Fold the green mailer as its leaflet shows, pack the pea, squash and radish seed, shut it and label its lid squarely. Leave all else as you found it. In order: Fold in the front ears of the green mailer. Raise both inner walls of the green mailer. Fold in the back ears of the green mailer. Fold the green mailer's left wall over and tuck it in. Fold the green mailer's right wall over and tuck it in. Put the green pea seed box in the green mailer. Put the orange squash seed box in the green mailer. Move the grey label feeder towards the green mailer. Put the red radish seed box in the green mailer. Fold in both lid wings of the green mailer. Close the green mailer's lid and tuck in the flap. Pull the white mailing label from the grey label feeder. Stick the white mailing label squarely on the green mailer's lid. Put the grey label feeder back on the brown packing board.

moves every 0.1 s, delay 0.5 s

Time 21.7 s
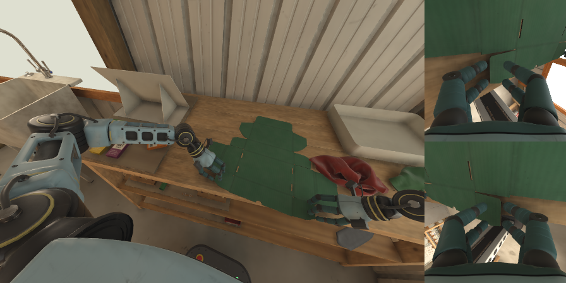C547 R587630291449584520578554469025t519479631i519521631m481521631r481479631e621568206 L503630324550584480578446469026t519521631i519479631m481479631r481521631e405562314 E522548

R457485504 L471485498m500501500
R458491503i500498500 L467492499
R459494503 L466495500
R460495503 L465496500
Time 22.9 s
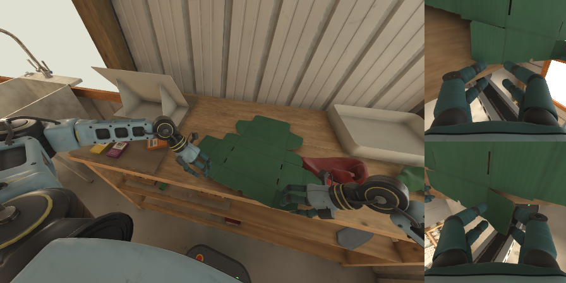C547 R557619295450584520578554469025t519479631i519521631m481521631r481479631e620575216 L488619323551584481578445469026t519521631i519479631m481479631r481521631e392557302 E522548

R469508511 L530508486
R470515511 L530515487
R471520511 L529520487
R474525509 L525525488
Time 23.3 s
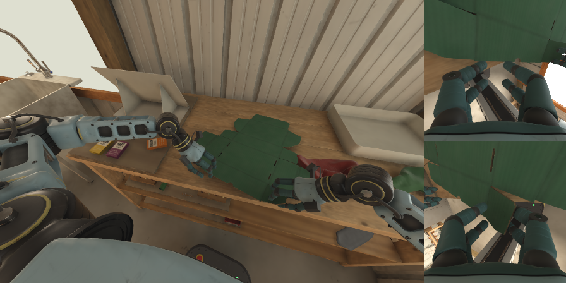C547 R549615299450584520578554469025t519479631i519521631m481521631r481479631e617580225 L495615320551584480578446469026t519521631i519479631m481479631r481521631e396557307 E522548

R480528506i500500501 L519528490
R487528503i500501500 L512528493
R493525501 L506525496
R497517500i500500499 L502517498
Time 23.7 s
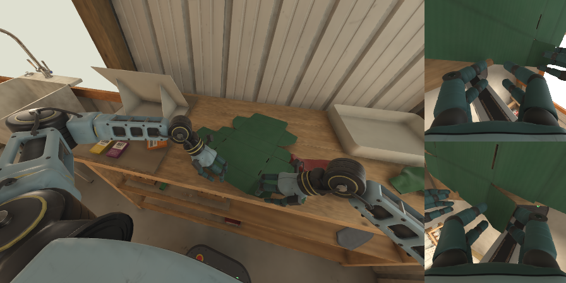C547 R539617302450584520578554469025t519479631i519521631m481521631r481479631e613584233 L505617316550584480578446469026t519521631i519479631m481479631r481521631e404558313 E522548

R500507499 L500507499
R504491498i500499500 L496491501
R510477495 L490477503
R519466491i500499500 L481467507
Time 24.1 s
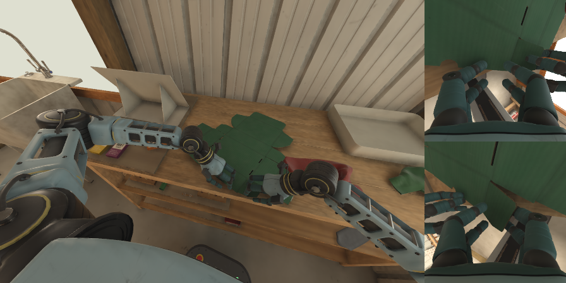C547 R533626305450584520578554469026t519479631i519522631m481521631r481479631e609589235 L511626313551584480578446469026t519521631i519479631m481479631r481521631e409562316 E522548

R528464487i500498500 L471464510
R537469484500499500500 L462470514
R543475482 L457475517
R549472486 L455472523
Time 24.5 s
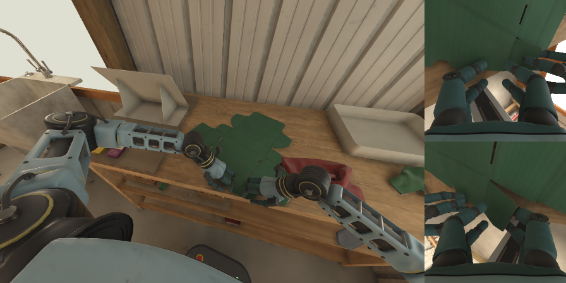C548 R534626304450584520578554469026t519479631i519522631m481521631r481479631e610588234 L510626313551584480578446469026t519521631i519479631m481479631r481521631e408562316 E522548

R554466491i500501500 L456465530
R562467499 L455466542
R570474505 L454474552
R575488511 L454489560
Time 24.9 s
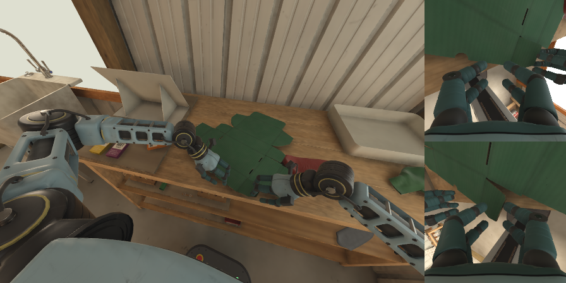C547 R544616301450584521578554470025t519479631i519520631m481521631r481479631e616581228 L500617317551584481578446469026t519521631i519479631m481479631r481521631e399558309 E522548

R577501515 L455502564
R577515518 L457515566
R573525519 L460524564e513504515
R562536517 L466536556e517506518
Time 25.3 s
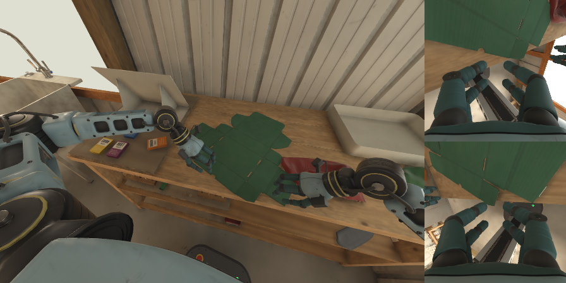C547 R561607300449584520578554470025t519479631i519521631m481521631r481479631e620573220 L487607329551584481578446469026t519521631i519479631m481479631r481521631e392554302 E522548

R549543513 L473542544
R534540508 L481539530
R521530504 L487529518
R511517501 L493516509
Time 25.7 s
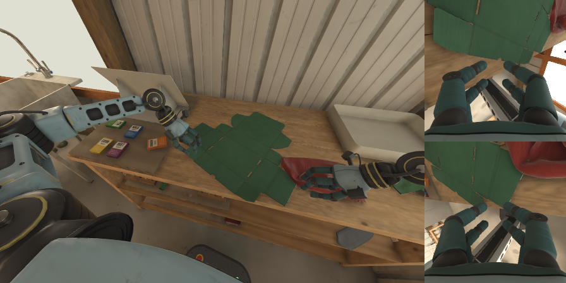C547 R582608304449584520578555470025t519479631i519521631m481521631r481479631e621571218 L475608346551584480578445470026t519521631i519479631m481479631r481521631e393555304 E522548

hold
hold
R500501499
hold
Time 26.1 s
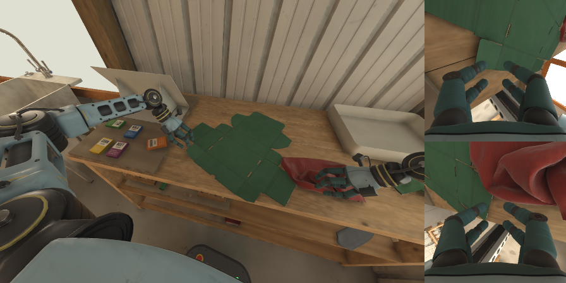C548 R596620308449583520578555470025t519479631i519521631m481521631r481479631e619575221 L467620359551583479578445470026t519521631i519479631m481479631r481521631e397557308 E522548

L500500499
hold
hold
R499477497499504499500t500488500i500512500m500511500r500488500 L515495484501501501500t500499500i500501500m500501500r500499500
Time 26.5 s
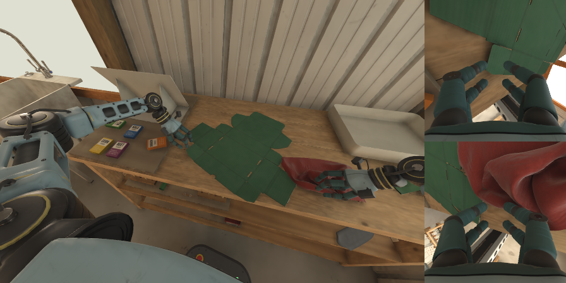C547 R598623309449584520578554470025t519479631i519521631m481521631r481479631e619575221 L466623360551584480578445469026t519521631i519479631m481479631r481521631e398558308 E522548

R499458495497508499500t500476500i500524500m500523500r500476500 L532491470502502503500
R501452499494519497500t500467500i500533500m500533500r500466500 L552490464504505506500
R504461506490528495500t500467499i500535499m500535499r500465499 L565493468506508510500
R507476513487536493500t500478500m500525499r500475499 L573498476508511513500
R508486519485540493500 L577501482509512515500e558498539
R508493521485542492500t500497500 L578503485510513515500e569494539
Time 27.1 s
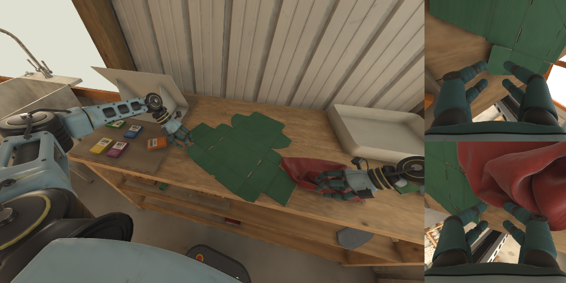C548 R598620308450584520578554468038t519473631i519527632m481526631r481474632e620573220 L468622359550584480578446469025t519521631i519479631m481479631r481521631e398557308 E522548

R508495521485542492500i500502500 L578503485510513515500
R507497520485542492500 L577503485511513515500
R507498521485542492500 L576505485511513515500
R507499522485543492500 L568515487510512514500
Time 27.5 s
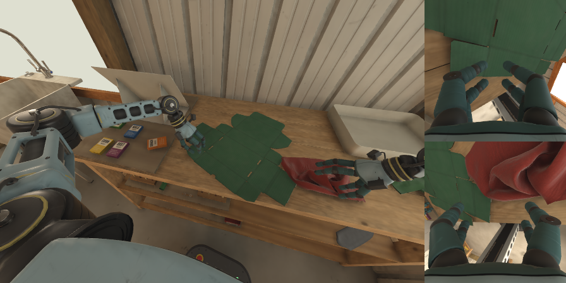C547 R600609312463590524565543438112t519435631i519564631m481564631r481435631e621570223 L489621350537591482581459458024t519520631i519480631m481480631r481520631e407557316 E522548

R507499522485542492500 L556524489508510511500
R507499522486540492500 L536529492505506507500
R505498519487537492500 L519526495
R503498514490528493500 L506519497
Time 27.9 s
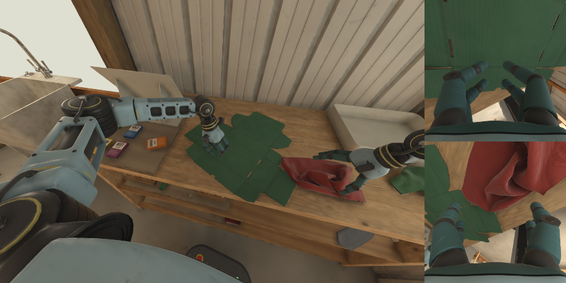C547 R603608318481596521534527410112t519434631i519566631m481566631r481434631e619570231 L512623346519597487579477443024t519520631i519480631m481480631r481520631e431555326 E522548

R501498509493519495500 L500512499
R500499505
R501500503499505499500 L499507499500500500500
Li500498501
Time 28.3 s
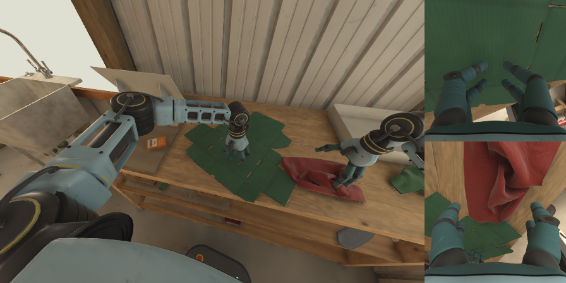C548 R605608324494599512499512401112t519434631i519566631m481566631r481434631e614569244 L526629343508599492576489436024t519520631i519480631m481480631r481520631e449558327 E522548

Lm500498502
Li500497502
Lm500497502
hold
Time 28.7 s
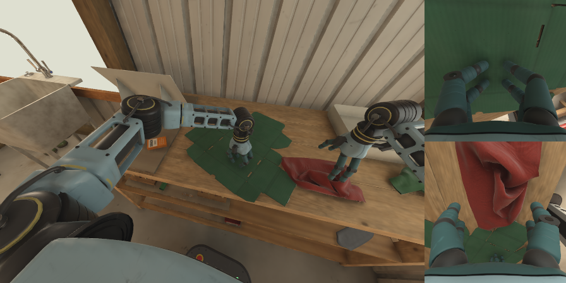C547 R607607327501600505478505402112t519434631i519566631m481566631r481434631e612568250 L527632344508599494576490435022t519520631i519482630m481481630r481520631e452558327 E522548

Li500496502m500497502
hold
R500500501 Li500496502m500496503
Li500495502
hold
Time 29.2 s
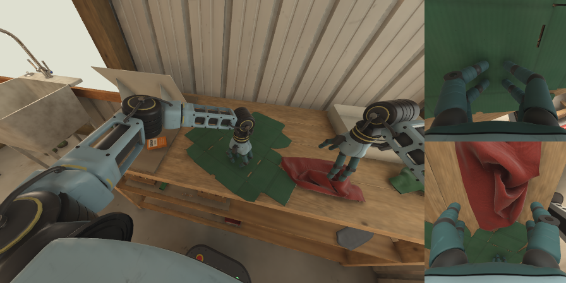C547 R607608327501600505477506403112t519434631i519566631m481566631r481434631e612568250 L527631344507600494576491435023t519520631i519481631m481481630r481520631e452558327 E522548

Lm500496502
hold
R499500500 Lm500496502
Li500495502m500495502
R506510495t500511500i500488500m500488500r500512500
R519527486
R528543481t500509499i500490499m500490499r500511499 Li500494501
R530551480t500502500i500496501m500496501r500504501
R523551484t500502500i500498500m500498500r500502500
R513547491t500505501i500493501m500493501r500507501 Lm500495502
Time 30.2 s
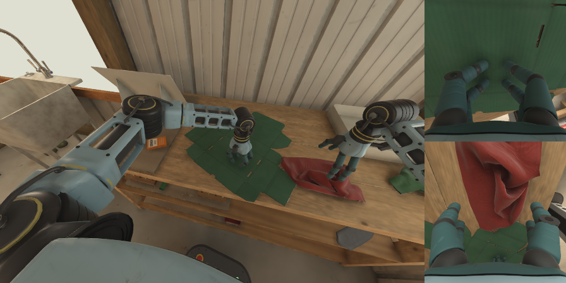C547 R607608328501600506477506403110t519437632i519563632m481563631r481436632e612568250 L527631344507600494576491435023t519520631i519481631m481481631r481520631e452558327 E522548

R505537495t500504499i500498499m500497499r500502499
R501523499t500503499i500497499m500497499r500502499
Rt500503499i500497499m500497499r500502499
R499504500t500506500i500496500m500495500r500504500
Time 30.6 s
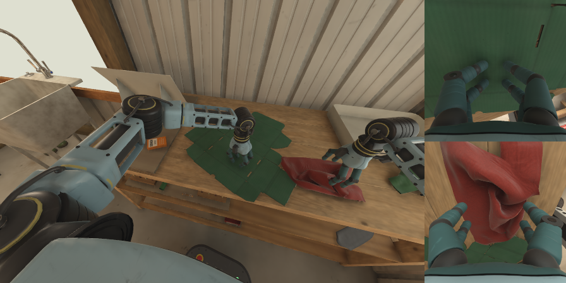C547 R615622322501600505477505403092t519446631i519554632m481554632r481446632e614572243 L527631344507600494576491435024t519520631i519480631m481480631r481520631e452558327 E522548

Rt500506500i500495500m500494500r500505500
Rt500506500i500495500m500494500r500505500
Rt500506500i500495500m500495500r500505500
Rt500506500i500495500m500494500r500505500
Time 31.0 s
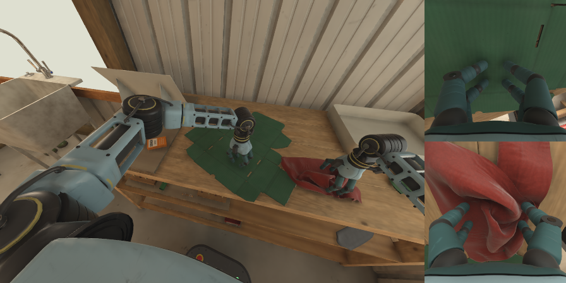C547 R617631321501600505477505403081t519452631i519549631m481548631r481451631e614575242 L527631344507600494576491435024t519520631i519480631m481480631r481520631e452558327 E522548

Rt500506500i500494500m500494500r500505500
Rt500505500m500495500r500505500 Li500495502
Rt500505500i500494500m500495500r500505500
Rt500505500i500495500m500495500r500505500
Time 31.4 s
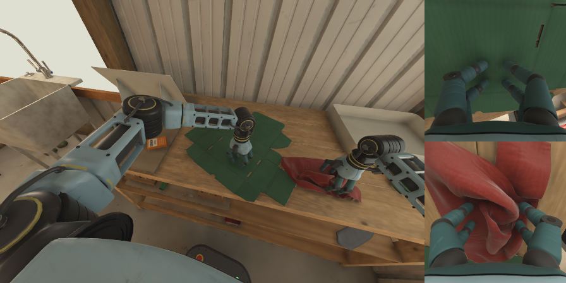C547 R617631321501600505477505403069t519460631i519545631m481543631r481456631e614575242 L527631344507600494576491435024t519520631i519480631m481480631r481520631e452558327 E522548

Rt500505500i500495500m500495500r500505500
Rt500505500i500495500m500495500r500505500
Rt500505500i500495500m500495500r500505500
Rt500505500i500495500m500495500r500505500
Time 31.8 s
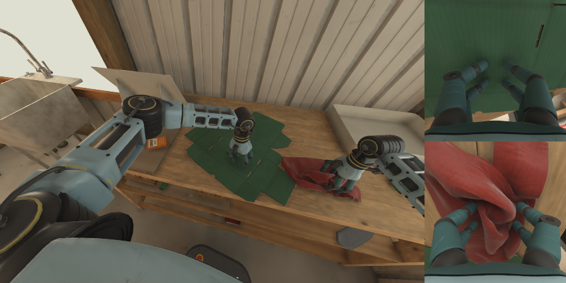C547 R617631321501600505477505403059t519465631i519540631m481538631r481461631e614575242 L527631344507600494576491435024t519520631i519480631m481480631r481520631e452558327 E522548

Rt500505500i500495500m500495500r500505500
Rt500504500i500495500m500495500r500505500
Rt500504500i500495500m500495500r500505500
Rt500504500i500495500m500495500r500505500
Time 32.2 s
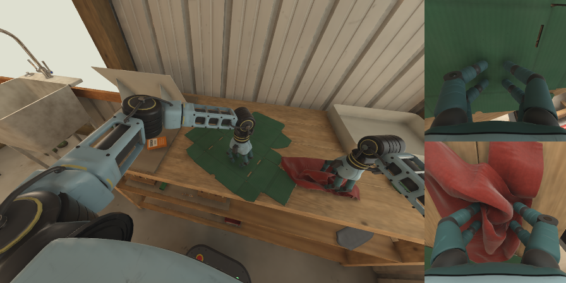C547 R617631321501600505477505403048t519471631i519535631m481533631r481467631e614575242 L527631344507600494576491435024t519520631i519480631m481480631r481520631e452558327 E522548

Rt500504500i500495500m500495500r500506500
Rt500504500i500495500m500495500r500506500
Rt500504500i500495500m500495500r500506500
Rt500505500i500495500m500495500r500506500
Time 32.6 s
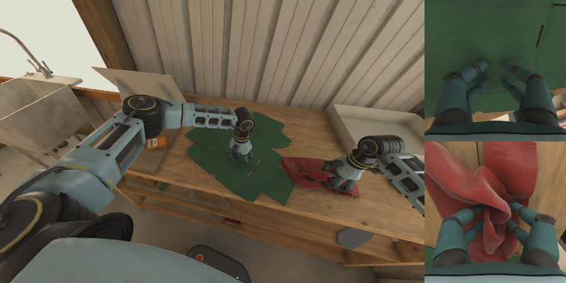C547 R617631321501600505477505403037t519477631i519530631m481527631r481473631e614575242 L527631344507600494576491435024t519520631i519480631m481480631r481520631e452558327 E522548

Rt500505500i500495500m500495500r500506500
Rt500505500i500495500m500495500r500506500
Rt500505500i500495500m500495500r500506500 Li500495501
Rt500505500i500495500m500495500r500506500
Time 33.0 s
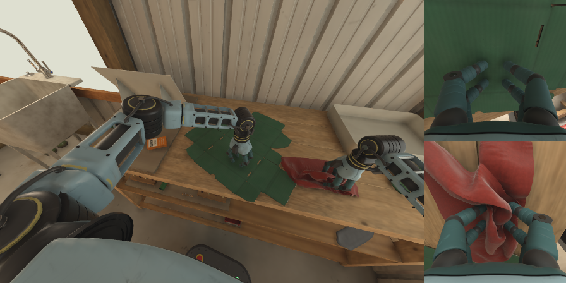C547 R617631321501600505477506403028t519482631i519526631m481521631r481480631e614575242 L527631344507600494576491435024t519520631i519480631m481480631r481520631e452558327 E522548

Rt500505500i500495500m500495500r500506500
Rt500506500i500494500m500495500r500506500
Rt500506500i500494500m500495500r500506500
Rt500506499i500494499m500494499r500507499
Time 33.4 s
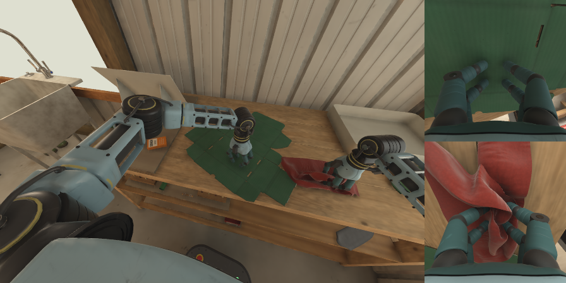C547 R617631321501600505477506403019t519487631i519522631m481516631r481486631e614575242 L527631344507600494576491435024t519520631i519480631m481480631r481520631e452558327 E522548

Rt500507499i500493499m500494499r500508499
Rt500507499i500495499m500493499r500509498
Rt500504498i500494498m500494498r500508497
Rt500509496i500485495m500485494r500516493
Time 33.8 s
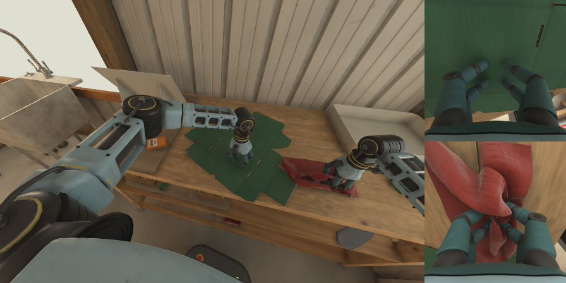C547 R617631321501600505477505403011t519492632i519519632m481513632r481490632e614575242 L528631344507600494576491435024t519520631i519480631m481480631r481520631e452558327 E522548

Rt500513493i500477491m500477489r500522488
Rt500514493i500476490m500476488r500524487
Ri500479491
Rr500522487
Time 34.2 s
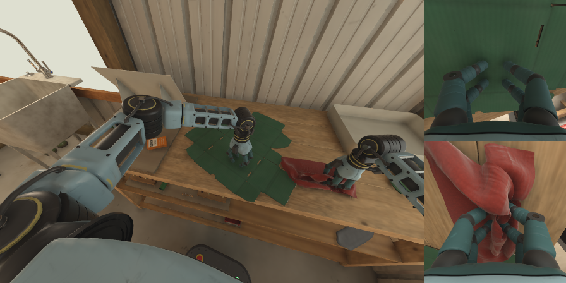C547 R617631321501600505477506403007t519496632i519519632m481513633r481492633e614575242 L528631344507600494576491435024t519520631i519480631m481480631r481520631e452558327 E522548

Li500496502
hold
Lm500495503
hold
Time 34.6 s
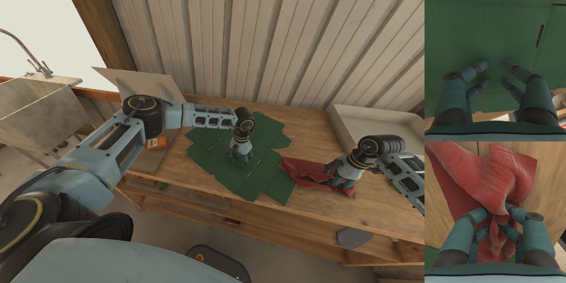C547 R617631321501600505477506403001t519498631i519515631m481512632r481494632e614575242 L527631344507600494576491435024t519520631i519480631m481480631r481520631e452558327 E522548

hold
Lm500495502
hold
Li500495501
hold
hold
hold
Li500496501m500495502
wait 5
Li500496500m500494501
hold
hold
Li500496501
hold
Lm500495503
hold
Li500496502
hold
R503497501500500499500
R511489502500500497500
R519481502501500495500 Li500497502
R525477503501501493500
R531478503502501492500
R536484504502501491500 Li500497501m500494502
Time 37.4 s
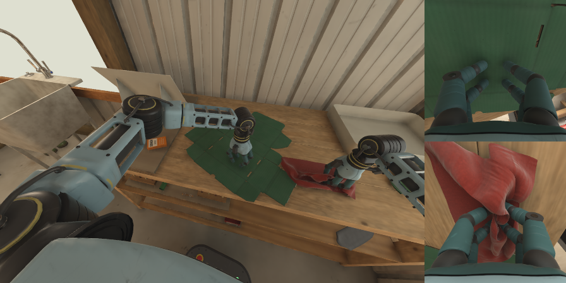C547 R617631321501600505477506403001t519498631i519515631m481512632r481494632e614575242 L527631344507600494576491435025t519520631i519479631m481480631r481520631e452558327 E522548

R542490504502501490500
R545496504502501490500
R545502504502501491500 Lm500492503
R541508504502501492500 Lm500491503
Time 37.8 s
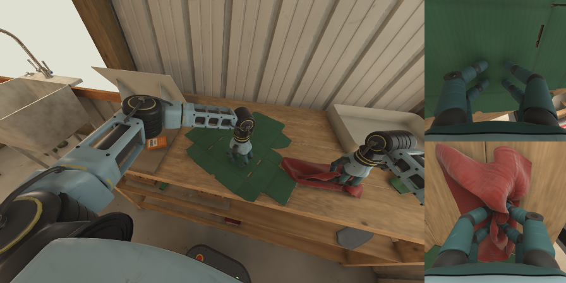C547 R624625322507600507477508403001t519498631i519515631m481511632r481494632e615573242 L527631344507600494576491435024t519520631i519480631m481480631r481520631e452558327 E522548

R536513504502501493500 Li500496502
R530517503501501494500 Lm500491503
R523516503501500495500
R516513502 Li500496501m500490502
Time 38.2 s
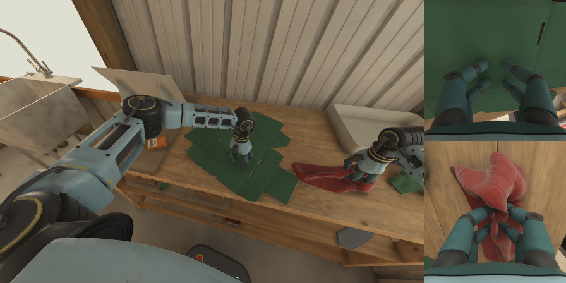C547 R638623323517598509477512403001t519498631i519515631m481511632r481495632e615570243 L527631344507600494576491435023t519520631i519480631m481482631r481520631e452558327 E522548

hold
R504504501
hold
Lm500490503
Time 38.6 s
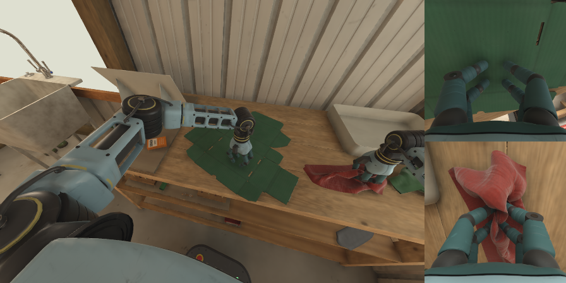C547 R647627324522597510477515404001t519498631i519515631m481511632r481495632e613571246 L527631344507600494576491435024t519520631i519480631m481481631r481520631e452558327 E522548

hold
hold
Lm500489503
hold
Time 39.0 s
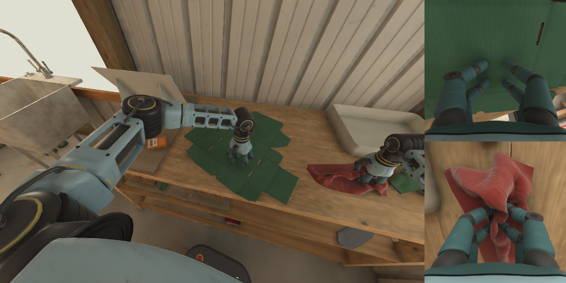C547 R650629325524597510478515404001t519498631i519515631m481511632r481495632e613571247 L527631344507600494576491435024t519520631i519480631m481481631r481520631e452558327 E522548

R498499500
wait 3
R504501504500506501500
R509503507501512502500 Lm500489503
R514504511501517502500
R515504511501517502500t500512493r500521488
R511503508501513501500t500502497i500489495m500487493r500510493 Li500498502
Rt500484500i500505499m500507498r500489499
